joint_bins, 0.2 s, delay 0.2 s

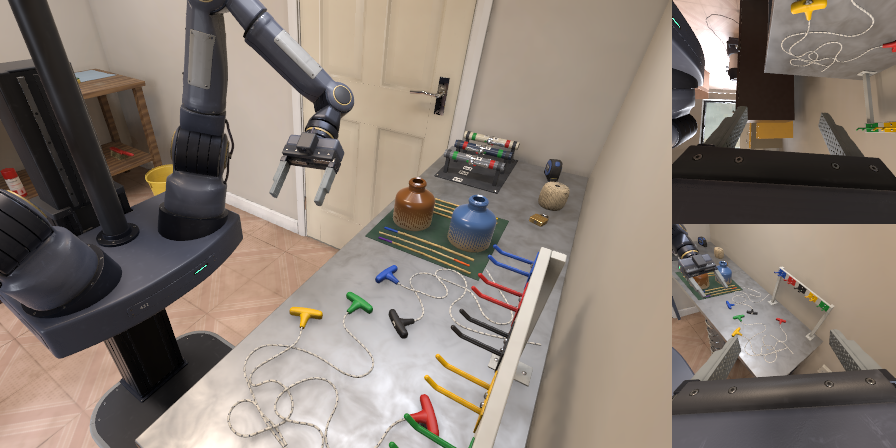R joints -8 -51 -11 114 19 66 107, 244 -244 474, 74 56 -38, 68 -63 38, 110. L joints -46 14 -76 118 51 76 43, 367 179 242, 18 -81 -56, 98 16 8, 88. Torso joints 515. Base. Camera 777 -297 601, -46 69 -56, 83 56 2

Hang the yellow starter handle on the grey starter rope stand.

128 128 128 128 128 128 128 255 143 154 143 133 152 109 118 204 128 128 128 128
